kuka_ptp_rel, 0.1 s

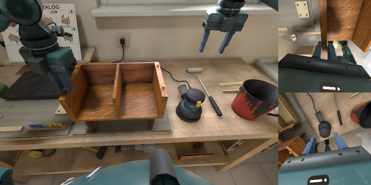R joints 103 22 -87 51 94 -103 30, 599 -194 313, 0 0 -100, 1 -100 0, 60. L joints 104 66 -86 121 104 -102 52, 364 274 276, -2 1 -100, -8 -100 -1, 20. Torso joints 490. Base. Head 8 45. Camera 110 11 540, 70 10 -71, 14 -99 0

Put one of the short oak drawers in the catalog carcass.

L: PTP_REL {A1 0.69, A2 -0.30, A3 0.54, A4 -0.47, A5 0.82, A6 -0.89, A7 0.08}
